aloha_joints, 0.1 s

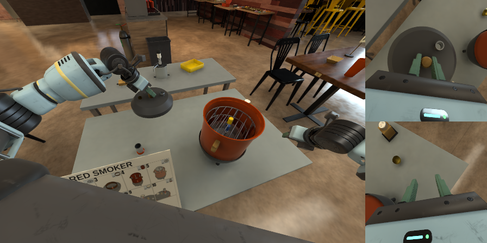R joints 88 66 -75 109 45 -67 -114, 569 -389 182, 56 -14 -82, -26 -97 0, 46. L joints 100 50 -69 91 -102 70 5, 632 268 272, 41 -28 -87, -55 -83 0, 25. Torso joints 422. Base. Head 12 49. Camera 183 17 627, 64 14 -76, 21 -98 0
[1.751, 0.877, -1.206, 1.589, -1.774, 1.222, 0.088, 0.23, 1.542, 1.153, -1.315, 1.908, 0.784, -1.163, -1.994, 0.41, 0.422, 0.000, 0.000, 0.000, 0.209, 0.855]

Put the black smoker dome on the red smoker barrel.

[1.825, 0.833, -1.201, 1.683, -1.823, 1.318, 0.300, 0.00, 1.539, 1.155, -1.316, 1.909, 0.783, -1.161, -1.993, 0.41, 0.423, 0.000, 0.000, 0.000, 0.209, 0.855]
